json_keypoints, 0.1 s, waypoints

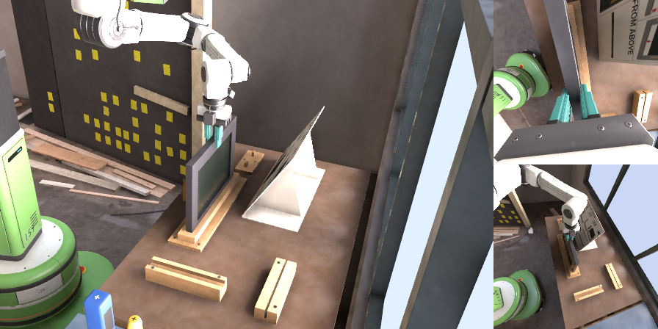R 646 4 259, 0 0 -100, 97 -24 0, 20. Base. Camera 821 -1299 970, -4 86 -51, 99 8 6
{"arm": {"points": [645.9, 4.3, 379.5, 626.1, 9.2, 259.5, 665.3, -0.6, 259.4]}, "base": [0.0, 0.0, 0.000]}

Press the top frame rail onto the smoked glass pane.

{"arm": {"points": [645.5, 4.4, 381.9, 618.3, 11.0, 261.9, 672.9, -2.6, 261.9]}, "base": [-0.1, 0.0, 0.000]}
